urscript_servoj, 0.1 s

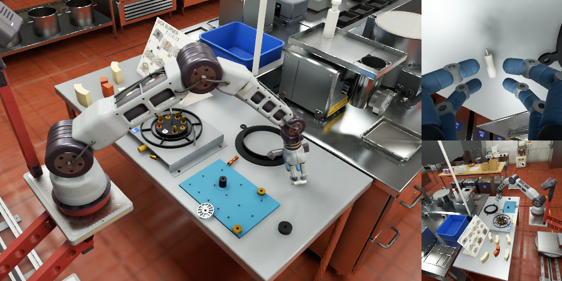R joints 28 54 79 -3 33 -81, 914 -355 55, 21 -14 -97, 58 82 0, 25, tips 18 -21 131, 18 21 130, -18 23 146, -18 -23 146. Torso joints 432. Base. Camera 23 -824 1012, 53 55 -65, 74 -68 3
servoj([0.4965, 0.9503, 1.3715, -0.0489, 0.5681, -1.4122])
rq_move(203)
set_thumb([0.018, -0.021, 0.131])
set_index([0.018, 0.021, 0.130])
set_middle([-0.018, 0.023, 0.146])
set_ring([-0.018, -0.023, 0.146])
set_torso([0.432])
set_base([0.000, 0.000, 0.0000])

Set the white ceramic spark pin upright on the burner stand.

servoj([0.4957, 0.9712, 1.3627, -0.0526, 0.5531, -1.4069])
rq_move(204)
set_index([0.018, 0.021, 0.131])
set_middle([-0.018, 0.022, 0.146])
set_base([0.000, 0.000, -0.0001])
